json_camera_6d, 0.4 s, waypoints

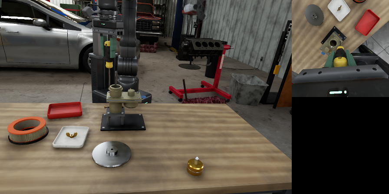R -141 -165 760, -6 92 38, -83 -26 50, 32. Base. Camera 439, 7 -92 -39
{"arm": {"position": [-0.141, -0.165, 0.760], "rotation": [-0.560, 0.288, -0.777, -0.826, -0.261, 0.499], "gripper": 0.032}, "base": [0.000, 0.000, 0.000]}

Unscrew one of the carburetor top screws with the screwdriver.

{"arm": {"position": [-0.139, -0.162, 0.760], "rotation": [0.341, 0.393, -0.854, -0.938, 0.079, -0.338], "gripper": 0.022}, "base": [0.000, 0.000, 0.000]}
